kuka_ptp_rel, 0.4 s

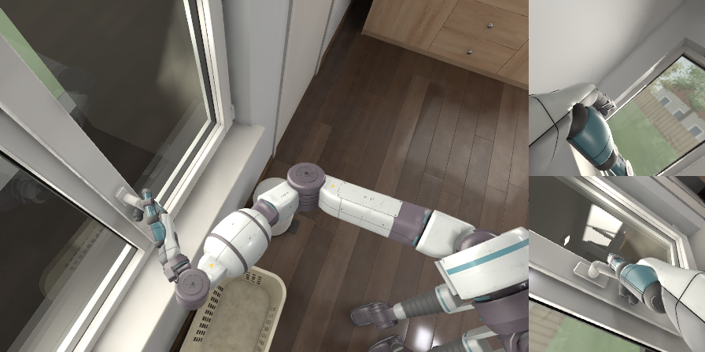R joints 93 52 -56 88 -16 -101 172, 881 -604 1193, 83 -56 1, -56 -82 -10, 0, tips 83 120 96, 32 79 115, 7 78 118. L joints 95 26 -8 126 53 -87 102, 651 90 1485, 32 -94 -14, -95 -31 -8, 119, tips 21 14 152, 30 -130 154, 6 -130 154. Torso joints 412. Camera 660 -252 2005, -18 -39 -90, -94 35 4

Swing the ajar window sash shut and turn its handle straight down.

R: PTP_REL {A1 -2.55, A2 -2.62, A3 6.50, A4 -0.39, A5 -2.18, A6 0.42, A7 0.12}
L: PTP_REL {A1 0.23, A2 -0.03, A3 -0.03, A4 -0.07, A5 0.03, A6 -0.07, A7 0.04}
SET_torso({t1 -1.2})
